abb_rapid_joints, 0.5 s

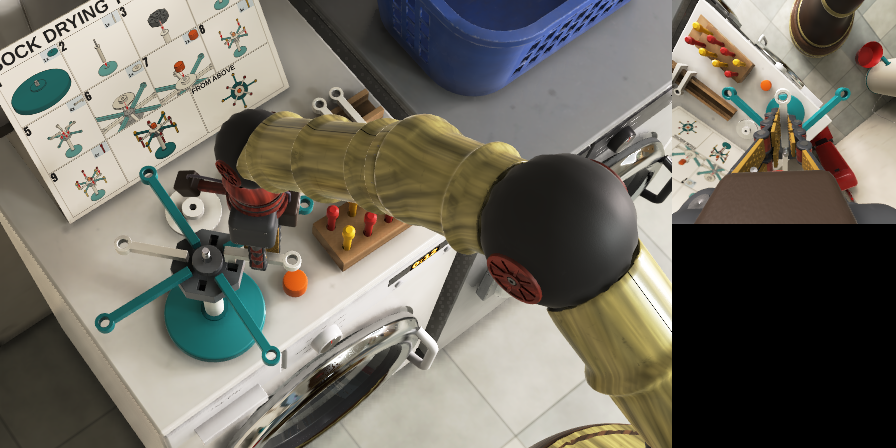R joints 4 15 34 89 0 43 146, 597 -37 266, 0 -1 -100, -51 86 0, 11. Torso joints 410. Base. Camera 253 344 1496, 22 -35 -91, -78 -62 5
MoveAbsJ [3.7,15.2,33.5,88.7,-0.5,42.6,145.8], vmax, fine, tool0;
g_MoveTo 10.8;
Set_torso [409.5];
Set_base [0.0,0.0,0.0];

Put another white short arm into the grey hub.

MoveAbsJ [3.3,15.8,34.4,89.1,0.1,40.7,148.4], vmax, fine, tool0;
g_MoveTo 0.0;
Set_base [0.2,0.0,0.0];
